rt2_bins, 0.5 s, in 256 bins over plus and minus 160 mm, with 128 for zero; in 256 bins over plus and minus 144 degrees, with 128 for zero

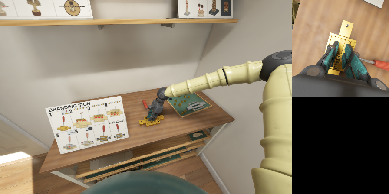R 624 -1 48, -13 32 -94, 93 37 0, 21. Base. Camera 135 6 663, 77 6 -64, 7 -100 0

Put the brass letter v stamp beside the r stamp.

0 129 127 141 128 128 128 211 128 128 128
